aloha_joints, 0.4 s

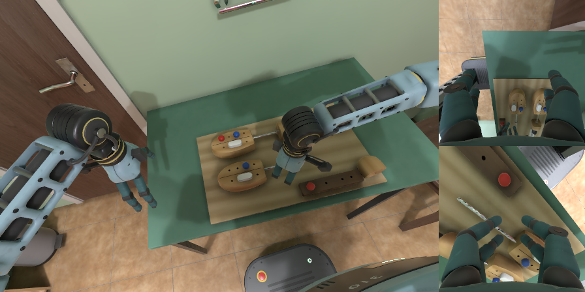R joints 88 28 -103 112 -98 78 136, 382 -42 89, 1 0 -100, -64 76 0, 30, tips 19 -23 131, 19 23 131, -19 23 131, -19 -23 131. L joints 124 74 -117 113 -80 92 33, 423 331 230, 0 0 -100, 100 -8 0, 112, tips 19 66 131, 19 -66 131, -19 -66 131, -19 66 131. Torso joints 663. Base. Camera 166 136 677, 53 -1 -85, -27 -95 -15
[2.166, 1.286, -2.046, 1.975, -1.390, 1.598, 0.578, 1.00, 0.019, 0.066, 0.131, 0.019, -0.066, 0.131, -0.019, -0.066, 0.131, -0.019, 0.066, 0.131, 1.532, 0.480, -1.790, 1.956, -1.708, 1.358, 2.366, 0.27, 0.019, -0.023, 0.131, 0.019, 0.023, 0.131, -0.019, 0.023, 0.131, -0.019, -0.023, 0.131, 0.663, 0.000, 0.000, 0.000]

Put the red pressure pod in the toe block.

[2.167, 1.284, -2.045, 1.972, -1.388, 1.600, 0.576, 1.00, 0.019, 0.066, 0.131, 0.019, -0.066, 0.131, -0.019, -0.066, 0.131, -0.019, 0.066, 0.131, 1.533, 0.661, -1.874, 2.160, -1.785, 1.313, 2.341, 0.27, 0.019, -0.023, 0.131, 0.019, 0.023, 0.131, -0.019, 0.022, 0.131, -0.019, -0.023, 0.131, 0.662, 0.000, 0.000, 0.000]
